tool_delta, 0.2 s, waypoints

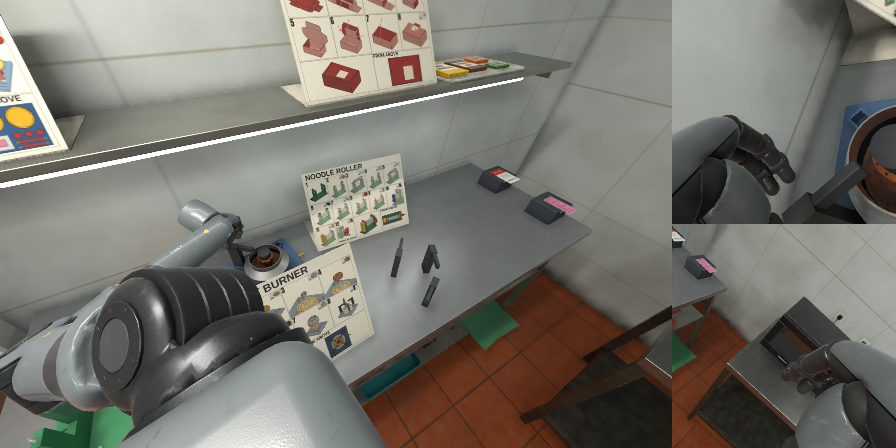R 567 182 -84, 0 100 0, 81 0 58, 96, tips 17 -13 122, 29 106 123, 6 107 125, -18 107 121. L -337 609 576, -16 99 2, -13 0 -99, 40, tips 17 -18 123, 26 -75 125, 6 -75 125, -13 -40 66. Base. Head 54 43. Camera 768, 0 68 73, 100 0 0

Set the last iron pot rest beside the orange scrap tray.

R500500500t500500500 L500499521500500500492t500496500i499506500m500505500r500500500 B500500500
